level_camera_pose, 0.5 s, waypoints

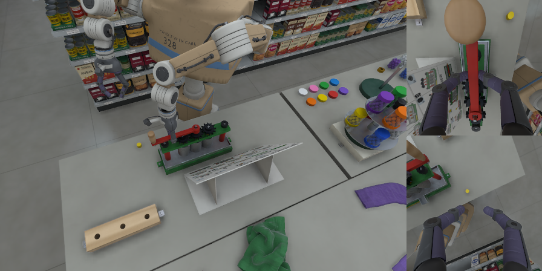R -323 629 591, -3 96 -27, -100 0 9, 36, tips 0 -26 146, 0 26 147. L -106 737 469, -1 100 -2, -40 2 92, 12, tips 0 13 145, 0 -16 146. Base. Camera 944, 3 84 54, 100 -3 0
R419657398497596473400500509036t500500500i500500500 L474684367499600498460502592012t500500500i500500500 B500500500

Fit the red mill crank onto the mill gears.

L474684367499600498460502592032t500512500i500491500
